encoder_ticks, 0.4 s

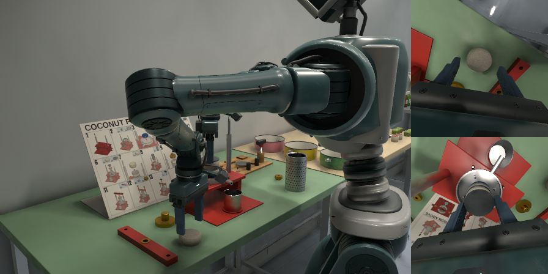R joints 85 29 -94 107 -95 85 -127, 413 -76 155, 0 0 -100, -42 91 0, 56. L joints 91 44 -122 119 -105 62 -107, 356 177 55, 0 0 -100, 9 100 0, 75. Torso joints 437. Base. Camera -38 929 485, 41 -88 -24, -91 -42 0
3019,2383,984,3260,962,3019,600,56,3086,2549,658,3402,848,2756,832,75,437,0,0,2048

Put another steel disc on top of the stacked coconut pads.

3019,2384,984,3260,962,3019,600,67,3085,2549,658,3402,848,2756,833,75,437,0,0,2048
